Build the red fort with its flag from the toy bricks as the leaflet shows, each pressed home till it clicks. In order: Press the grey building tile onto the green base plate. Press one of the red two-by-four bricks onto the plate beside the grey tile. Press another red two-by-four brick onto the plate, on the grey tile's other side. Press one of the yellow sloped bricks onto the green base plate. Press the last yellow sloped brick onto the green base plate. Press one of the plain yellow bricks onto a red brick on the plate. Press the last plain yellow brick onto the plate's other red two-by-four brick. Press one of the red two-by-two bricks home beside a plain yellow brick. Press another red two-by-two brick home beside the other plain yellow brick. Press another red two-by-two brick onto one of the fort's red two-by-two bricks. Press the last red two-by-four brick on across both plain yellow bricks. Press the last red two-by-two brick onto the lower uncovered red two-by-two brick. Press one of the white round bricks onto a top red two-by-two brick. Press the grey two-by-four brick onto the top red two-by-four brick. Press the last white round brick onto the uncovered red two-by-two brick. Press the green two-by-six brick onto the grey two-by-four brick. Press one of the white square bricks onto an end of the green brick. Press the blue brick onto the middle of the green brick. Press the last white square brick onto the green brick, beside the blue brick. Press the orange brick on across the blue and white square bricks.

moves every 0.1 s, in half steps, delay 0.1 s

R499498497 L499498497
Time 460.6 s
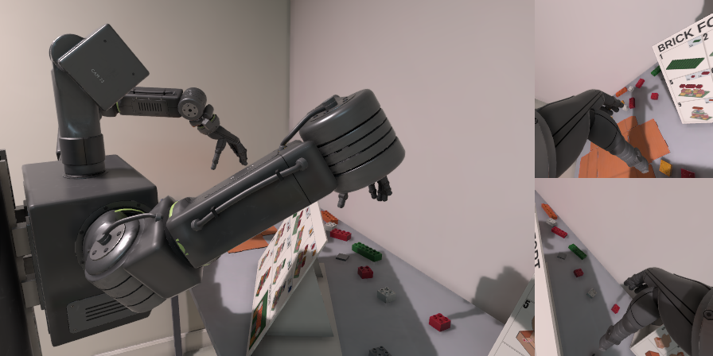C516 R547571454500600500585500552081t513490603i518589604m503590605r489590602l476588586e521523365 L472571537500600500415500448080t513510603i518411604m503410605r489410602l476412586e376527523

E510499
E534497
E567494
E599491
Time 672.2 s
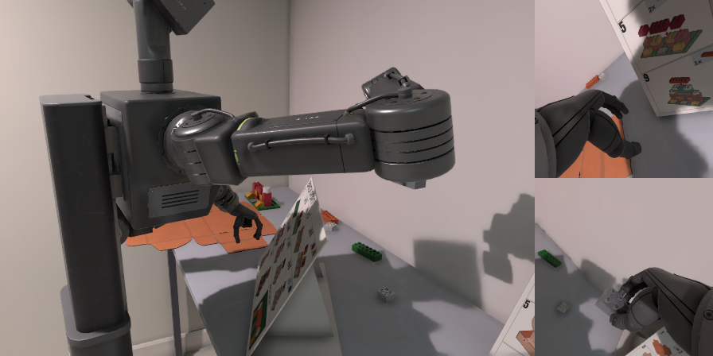C516 R573559456500600500587500549027t513518604i520558605m505558605r491536547l482535542e540522370 L484627533500600500413500451049t513492604i520430606m505430605r492466555l482467550e394605505

B502505505
B505513514
B507522525
B510531535
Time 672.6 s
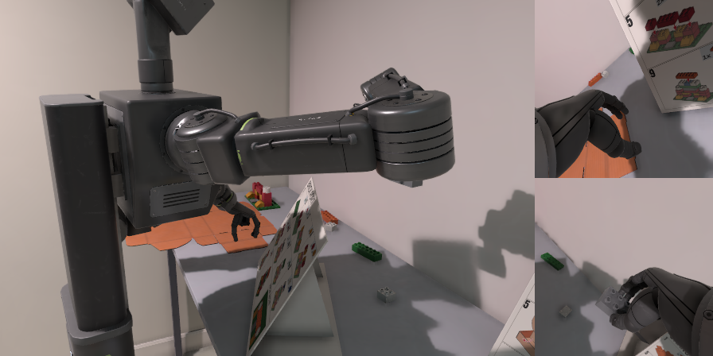C516 R572559462500600500586500551027t513518604i520558605m505558605r491536547l482535542e541522375 L481626537500600501414500448049t513492604i520430606m505430605r492466555l482467550e393605507

B513540544
B515547552
B516553559
B517559565
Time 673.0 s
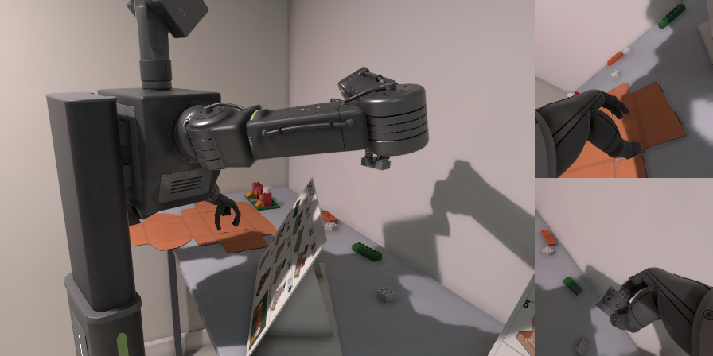C516 R564559501500600500578500563027t513518604i520558605m505558605r491536547l482535542e545522406 L464627562500600500422500437049t513492604i520430606m505430605r492466555l482467550e382605518

B519563569
B519565572
B519566574
B519567574
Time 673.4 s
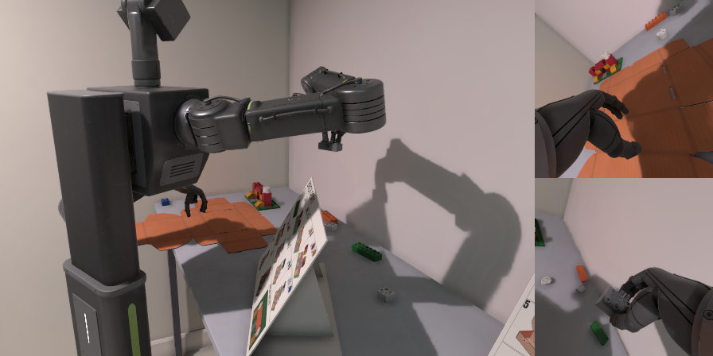C516 R543559555500600499563500577027t513518604i520558605m505558605r491536547l482535542e544522456 L432627593500600500437500422049t513492604i520430606m505430605r492466555l482467550e361605533

B519565572
B518562568
B517558564
B516553558
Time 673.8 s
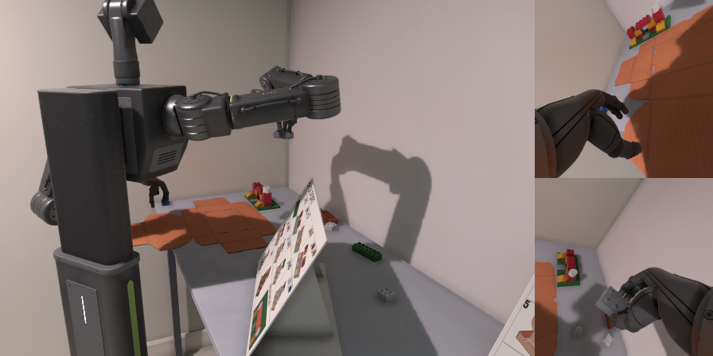C516 R510559603500600499545500589027t513518604i520558605m505558605r491536547l482535542e532522507 L393627617500600500455500411049t513492604i520430606m505430605r492466555l482467550e337605543

B515546551
B513538543
B510530534
B507522524
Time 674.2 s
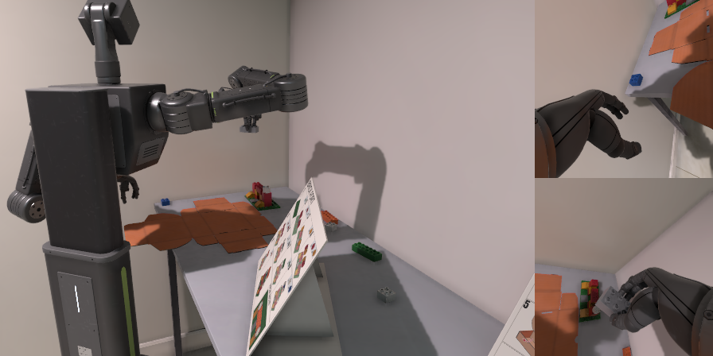C516 R481558632501600499532500595027t513518604i520558605m505558605r491536547l482535542e517522543 L364627629500600500469500405049t513492604i520430606m505430605r492466555l482467550e318605547

B504512514
hold
hold
hold
